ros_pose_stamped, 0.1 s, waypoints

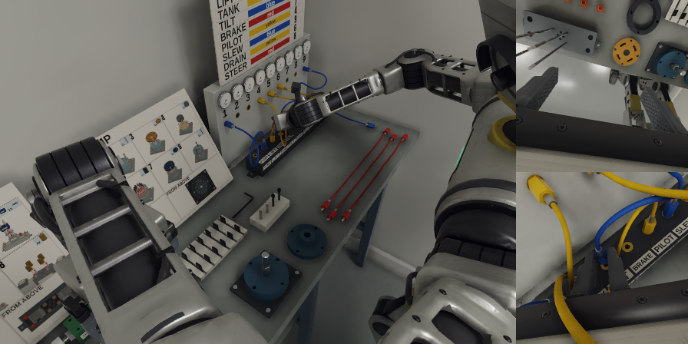R 610 -300 96, 65 -42 -64, -54 -84 0, 15. L 386 406 317, 0 0 -100, 0 -100 0, 110. Base. Camera 117 502 735, 45 -60 -67, -82 -57 -4
right_pose: {position: {x: 0.6098, y: -0.2996, z: 0.0958}, orientation: {x: 0.868, y: -0.256, z: 0.409, w: 0.120}}
right_gripper: {position: 0.0149}
left_pose: {position: {x: 0.3862, y: 0.4060, z: 0.3174}, orientation: {x: 1.000, y: 0.000, z: 0.000, w: 0.000}}
left_gripper: {position: 0.1100}
base: {forward: 0.0000, left: 0.0000, turn_left: 0.000}

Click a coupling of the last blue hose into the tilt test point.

right_pose: {position: {x: 0.6098, y: -0.2998, z: 0.0966}, orientation: {x: 0.869, y: -0.258, z: 0.406, w: 0.117}}
right_gripper: {position: 0.0000}
left_pose: {position: {x: 0.3863, y: 0.4060, z: 0.3174}, orientation: {x: 1.000, y: 0.000, z: 0.000, w: 0.000}}
